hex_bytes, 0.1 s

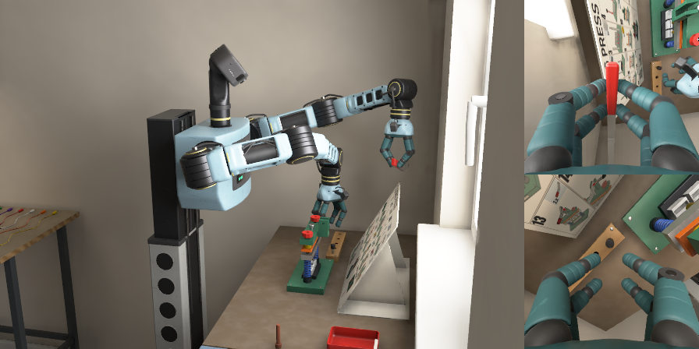R 210 675 1862, -1 100 -1, -87 -1 -50, 25, tips 18 -20 132, 19 21 131, -19 21 131, -19 -20 131. L 401 451 1765, -6 99 -13, -91 0 42, 6, tips 19 11 130, 19 -11 130, -19 -11 130, -19 11 131. Base. Camera 1581, 0 26 96, 100 2 0

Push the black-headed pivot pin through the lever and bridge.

8027FC843800800800C698008008008008008008008008008008008008057FD801800800800FFF800800800800800800800800800800800800800800800
